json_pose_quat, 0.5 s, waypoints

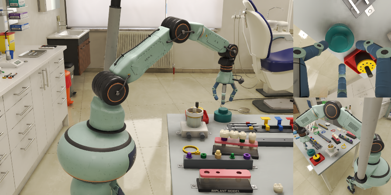R 479 378 973, -1 -1 -100, -93 -36 2, 64, tips 0 -40 146, 35 20 147, -34 20 146. Base. Camera 271 -1322 1540, -10 94 -32, 99 11 0
{"arm": {"position": [0.479, 0.378, 0.973], "rotation": [0.010, 0.825, -0.565, -0.002], "gripper": 0.064, "thumb": [0.000, -0.040, 0.146], "index": [0.035, 0.020, 0.147], "middle": [-0.034, 0.020, 0.146]}, "base": [0.000, 0.000, 0.000]}

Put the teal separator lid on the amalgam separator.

{"arm": {"position": [0.484, 0.383, 0.940], "rotation": [0.005, 0.825, -0.566, -0.001], "index": [0.034, 0.020, 0.146], "middle": [-0.035, 0.020, 0.146]}}
